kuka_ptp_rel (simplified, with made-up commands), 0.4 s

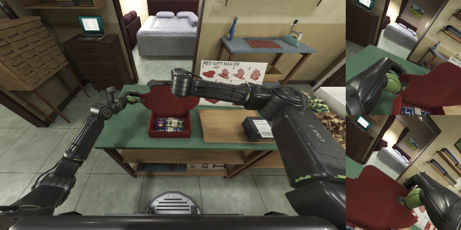R joints 85 21 -85 102 22 -84 82, 596 -13 1064, 46 -1 -89, 89 0 46, 10, tips 16 34 124, 23 60 125, 6 56 125, -10 40 66, -22 39 59. L joints 24 33 -18 100 49 -41 64, 597 169 974, 34 -83 -43, -93 -37 -1, 8, tips 15 -35 124, 24 -58 125, 6 -58 126, -10 -40 66, -21 -39 59. Torso joints 435. Base. Head 0 49. Camera 102 1 1401, 66 0 -75, 0 -100 0

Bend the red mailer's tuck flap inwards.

R: GRIP(2.7)
R: SET_thumb({thumb_x -0.1, thumb_y -1.5, thumb_z 0.2})
R: SET_index({index_x 0.0, index_y -4.7, index_z 0.1})
R: SET_middle({middle_x 0.1, middle_y 0.4, middle_z 0.6})
L: GRIP(0.1)
L: SET_thumb({thumb_x 0.1, thumb_y -4.4, thumb_z 0.1})
L: SET_index({index_x 0.1, index_y 6.0, index_z 0.2})
L: SET_middle({middle_x 0.1, middle_y 0.4, middle_z -0.5})
